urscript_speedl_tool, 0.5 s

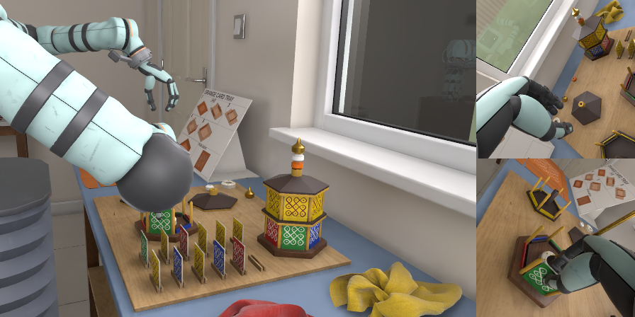R -158 346 860, -1 100 1, 9 -1 100, 0, tips 13 31 104, 17 42 105, 4 42 105. L -193 144 1078, 0 100 0, -100 0 0, 23, tips 13 -21 105, 18 -57 106, 4 -57 105. Base. Camera 415, 1 25 97, 100 -3 0

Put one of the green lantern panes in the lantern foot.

speedl(in_tool([-0.001, 0.000, -0.018, 0.00, 0.00, 0.00]), a=5) # right
rq_move(226) # right
set_thumb([0.000, -0.024, 0.004]) # right
set_index([0.000, 0.024, 0.004]) # right
set_middle([0.000, 0.021, 0.002]) # right
speedl(in_tool([0.000, 0.000, 0.000, 0.00, 0.00, 0.00]), a=5) # left
rq_move(183) # left
set_thumb([0.000, 0.000, 0.000]) # left
set_index([0.000, 0.000, 0.000]) # left
set_middle([0.000, 0.000, 0.000]) # left
set_base([0.000, 0.000, 0.000])
